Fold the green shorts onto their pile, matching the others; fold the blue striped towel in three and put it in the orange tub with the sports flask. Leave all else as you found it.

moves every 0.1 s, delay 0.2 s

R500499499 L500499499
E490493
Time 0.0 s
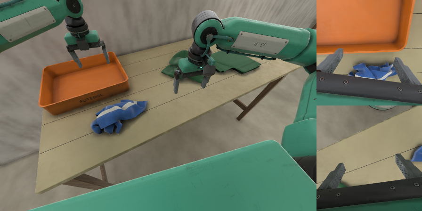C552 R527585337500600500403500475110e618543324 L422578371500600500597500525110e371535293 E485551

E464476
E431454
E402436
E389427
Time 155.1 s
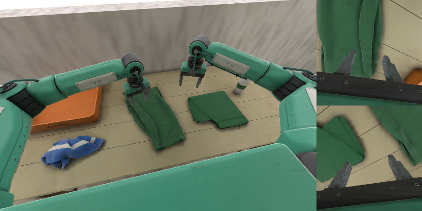C552 R537614371500600501401500515081e615573322 L472621348500600500411500455055e388571307 E488552

R500499499 L521525504500498500486
L520527503501498500500
L518528503501498500486
L515529502500497500500
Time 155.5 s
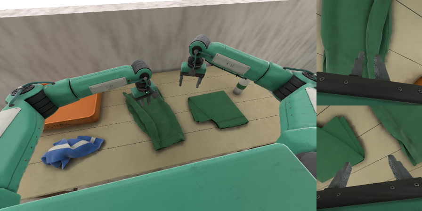C552 R537614371500600501401500515081e615573322 L480631349499600500412499453022e396576309 E488552

L513529502500497500494
L510530501
L507531500501499499500
L505532500
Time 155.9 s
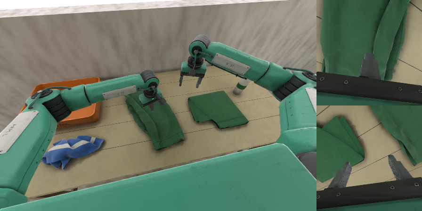C552 R537614371500600501401500515081e615573322 L486643351499600499414499450000e401581310 E488552

L503532499
L502525500
L501518499
L500508499
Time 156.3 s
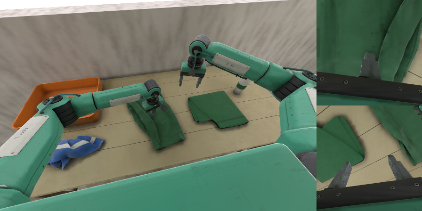C552 R537614371500600501401500515081e615573322 L488656351500600500414500449000e405588309 E488552

hold
hold
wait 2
L496499497
L491499494
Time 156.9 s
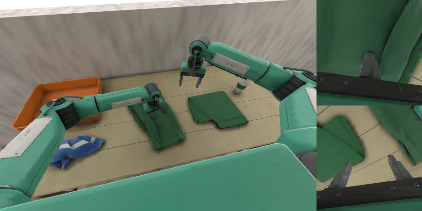C552 R537614371500600501401500515081e615573322 L488660351500600500414500449000e406591308 E488552

L487499491
L485499490
L485499490
L485499490
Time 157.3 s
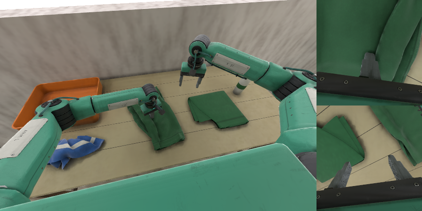C552 R537614371500600501401500515081e615573322 L484660349500600500414500449000e402591307 E488552

L485499490e486496496
L484498489
L484497490
L484498490
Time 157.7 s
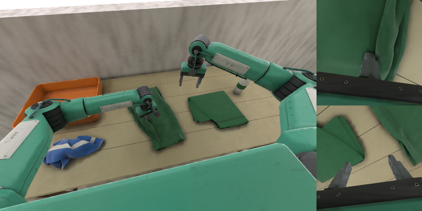C552 R537614371500600501401500515081e615573322 L477659345500600500414500449000e394590304 E488552

L485497490
L485497490
L484496490
L484496490
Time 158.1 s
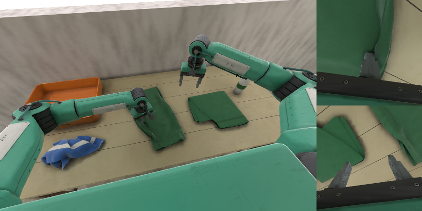C552 R537614371500600501401500515081e615573322 L471659341500600500414500449000e387589301 E488552

L484497490
L484497489
L484498488
L483498488500500501500
